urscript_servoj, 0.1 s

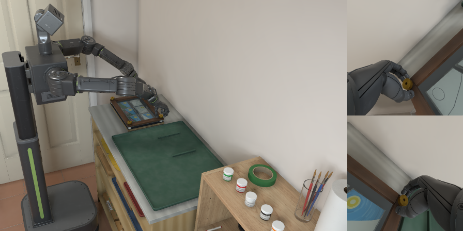R joints 92 27 -123 79 55 -43 80, 639 -151 895, -1 -1 -100, 100 -4 -1, 31, tips 12 18 105, 19 61 106, 5 61 105, -8 34 51, -18 34 46. L joints 84 33 -110 80 53 -45 66, 635 157 895, -2 0 -100, -100 6 2, 29, tips 12 -19 104, 20 -60 105, 5 -60 105, -8 -34 50, -19 -34 45. Torso joints 770. Base. Camera -143 -1773 2000, 40 75 -52, 90 -44 6
servoj([1.6000, 0.4759, -2.1499, 1.3819, 0.9633, -0.7525, 1.3914]) # right
rq_move(158) # right
set_thumb([0.012, 0.018, 0.105]) # right
set_index([0.019, 0.061, 0.106]) # right
set_middle([0.005, 0.061, 0.105]) # right
set_ring([-0.008, 0.034, 0.051]) # right
set_little([-0.018, 0.034, 0.046]) # right
servoj([1.4652, 0.5766, -1.9135, 1.3982, 0.9280, -0.7909, 1.1465]) # left
rq_move(164) # left
set_thumb([0.012, -0.019, 0.104]) # left
set_index([0.020, -0.060, 0.105]) # left
set_middle([0.005, -0.060, 0.105]) # left
set_ring([-0.008, -0.034, 0.050]) # left
set_little([-0.019, -0.034, 0.045]) # left
set_torso([0.770])
set_base([0.000, 0.000, 0.0000])

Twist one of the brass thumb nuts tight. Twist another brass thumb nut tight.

servoj([1.6059, 0.5412, -2.1664, 1.3270, 1.3243, -0.4349, 0.6348]) # right
rq_move(157) # right
set_thumb([0.013, 0.017, 0.105]) # right
set_ring([-0.008, 0.034, 0.052]) # right
set_little([-0.018, 0.034, 0.049]) # right
servoj([1.4387, 0.4708, -1.8665, 1.3573, 0.8277, -1.1422, 1.6260]) # left
rq_move(161) # left
set_thumb([0.012, -0.018, 0.105]) # left
set_ring([-0.008, -0.034, 0.051]) # left
set_little([-0.019, -0.034, 0.048]) # left
set_torso([0.768])
set_base([0.000, 0.000, -0.0001])
